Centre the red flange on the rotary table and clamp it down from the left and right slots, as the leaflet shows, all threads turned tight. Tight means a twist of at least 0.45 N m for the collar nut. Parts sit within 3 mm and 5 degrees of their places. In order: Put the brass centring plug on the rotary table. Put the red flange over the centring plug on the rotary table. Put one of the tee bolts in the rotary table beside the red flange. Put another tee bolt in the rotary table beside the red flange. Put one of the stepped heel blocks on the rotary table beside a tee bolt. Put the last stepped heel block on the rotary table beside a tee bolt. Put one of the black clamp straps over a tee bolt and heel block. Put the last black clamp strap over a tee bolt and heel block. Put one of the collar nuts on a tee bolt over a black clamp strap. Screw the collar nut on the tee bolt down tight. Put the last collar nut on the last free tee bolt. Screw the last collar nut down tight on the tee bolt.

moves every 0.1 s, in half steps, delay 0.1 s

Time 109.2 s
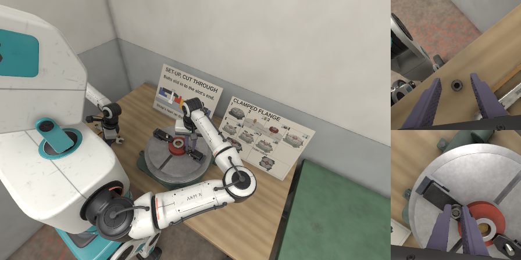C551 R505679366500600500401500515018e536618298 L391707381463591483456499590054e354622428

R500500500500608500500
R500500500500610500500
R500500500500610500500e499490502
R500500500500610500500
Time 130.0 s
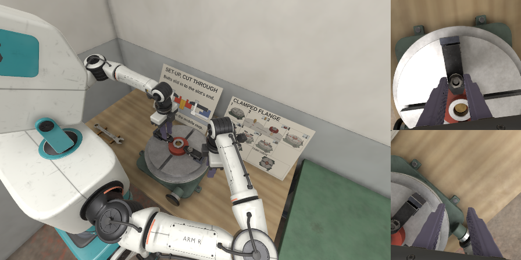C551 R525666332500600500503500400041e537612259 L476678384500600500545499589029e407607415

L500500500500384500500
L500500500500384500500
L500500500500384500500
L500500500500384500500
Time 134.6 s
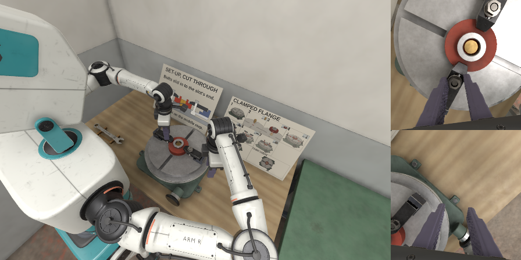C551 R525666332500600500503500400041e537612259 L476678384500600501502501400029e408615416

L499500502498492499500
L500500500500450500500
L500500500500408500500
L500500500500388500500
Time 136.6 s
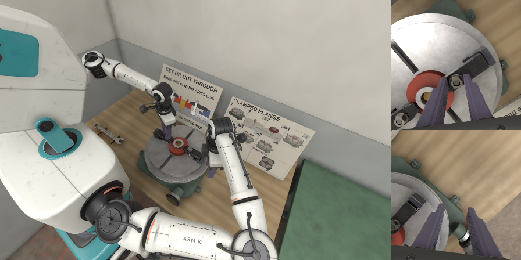C551 R525666332500600500503500400041e536612259 L475678384500600500442500581029e407604414

L501498498500384500500
L500500500500384500500
L500500500500384500500
L500500500500384500500
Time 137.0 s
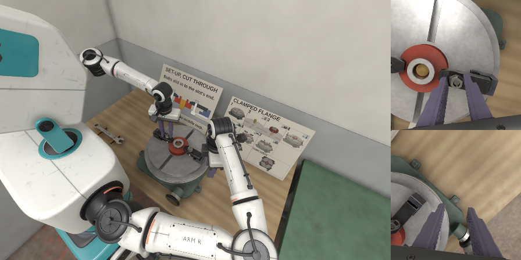C551 R525666332500600500503500400041e537612259 L476678384500600500400500508029e407600413

L500498500500392500471
L500500500502432501500
L500500500500476500500
L500500500500496500500
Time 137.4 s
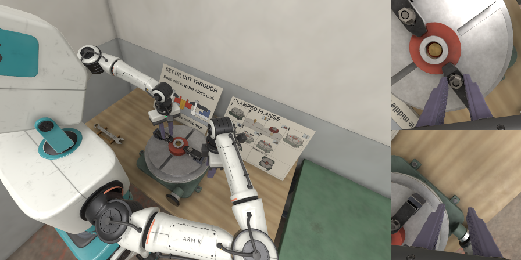C551 R525666332500600500503500400041e536612259 L476678384500600501415500448029e407596411

hold
hold
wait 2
L500500500500548500500
L500502500500598500500
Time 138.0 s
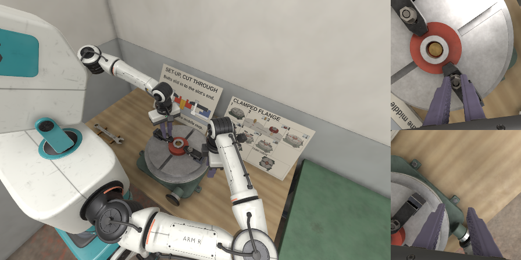C551 R525666332500600500503500400041e536612259 L476678384500600500415500448018e407596411

L500502500500616500500
L500502500500616500500e497516508
R500500500 L500502500500616500500
L502502501500616500500
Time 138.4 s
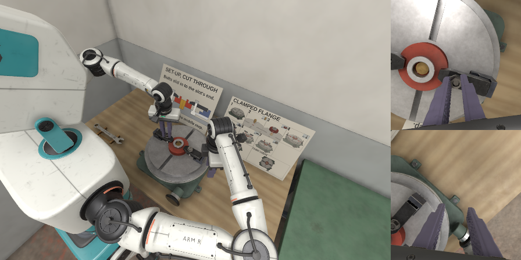C551 R525666332500600500503500400041e536612259 L475678384500600501403500524018e407600413

L502502501500616500500
L502502501500616500500
L503502499500616500500
L503502499498616499500
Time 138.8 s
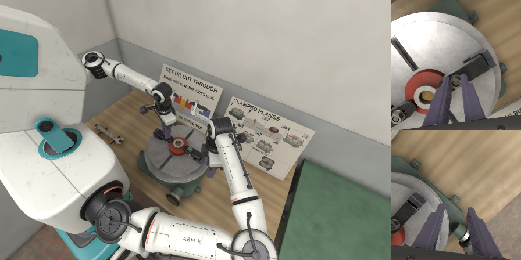C551 R525666332500600500503500400041e536612259 L475678384500600501455499589018e407604414

L503502499498618499500
L503502499498618499500
L501502498500616500500e502508501
L501502498500616500500
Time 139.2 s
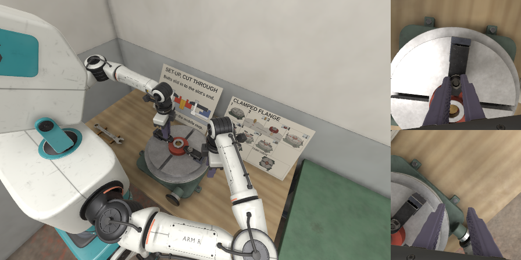C551 R525666332500600500503500400041e536612259 L475678385499600501540500592018e407608415

L501502498498618499500
L501502498497618501500
L502502497497616501500
L502502497500616500500
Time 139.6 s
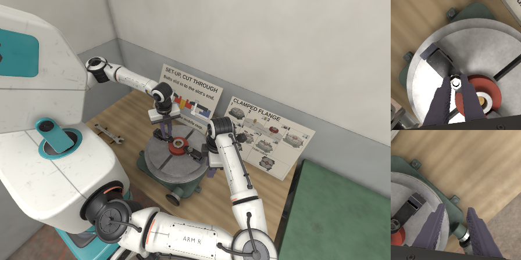C551 R525666332500600500503500400041e536612259 L475678385500600501596500528018e407610416

L502502497498616499500
L499502497497618501500
L499502497497618501500
L499502497499616502500e500502500
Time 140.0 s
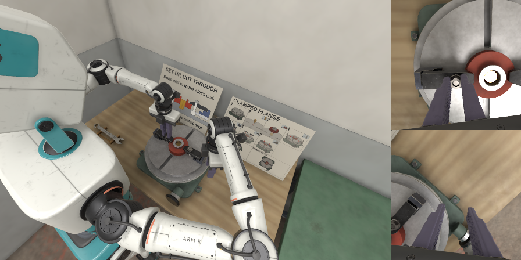C551 R525666332500600500503500400041e536612259 L476678385500600501583501445018e408613416

L499502497499616502500
L499502497499608502511
L499502497499568502500
L499502497500526500500
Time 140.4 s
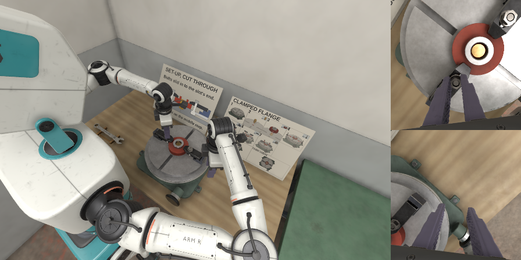C551 R525666332500600500503500400041e536612259 L476678385500600501514501401018e408614416

hold
L501500503500492500500
L501500503498450499500
L500500500498406499500
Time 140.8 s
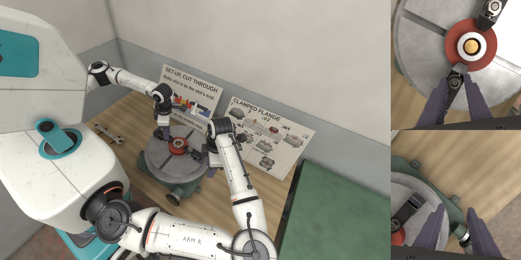C551 R525666332500600500503500400041e536612259 L476679384500600501504501400029e408615416

L500498500500388500500
L500498500500384500500
L500500500500384500500
L500500500500384500500
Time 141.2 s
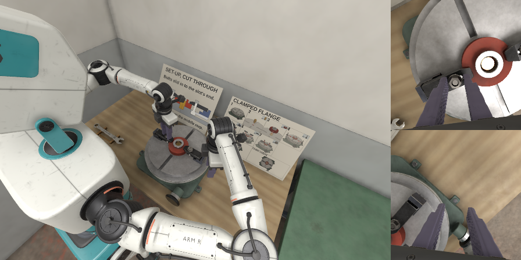C551 R525666332500600500503500400041e536612259 L476678384500600500573500431029e408613416

L500500500500384500500e499482497
L500500500500384500500
L500500500500382500500
L500500500501382498500
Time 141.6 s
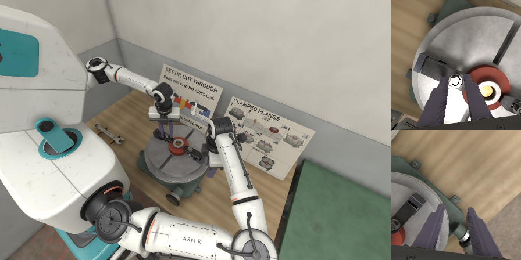C551 R525666332500600500503500400041e537612259 L476678384499600500599500511029e408610416

L500500500501384498500
L498500499500384500500
L500500500500384500500
L502500501501384498500
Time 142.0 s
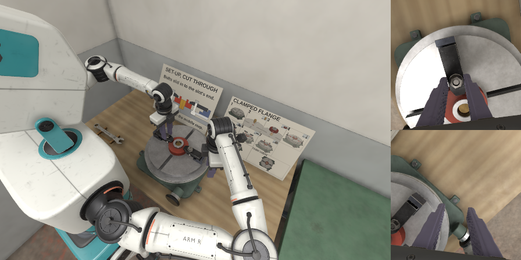C551 R525666332500600500503500400041e537612259 L475679384499600501555500584029e407608415

L500500500501384498500
L498500499500384500500
L500500500498384499500e502480494
L502500501501384498500
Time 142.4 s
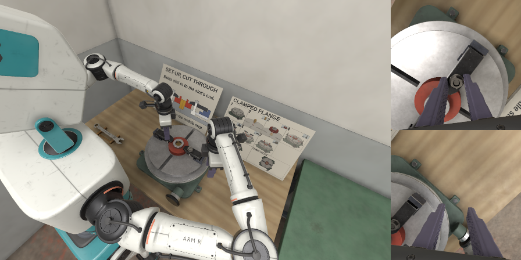C551 R525666332500600500503500400041e536612259 L475679384499600500472499596029e407606415

L500498500500384500500
L499500497500384500500
L500500500500382500500
L500500500501382498500
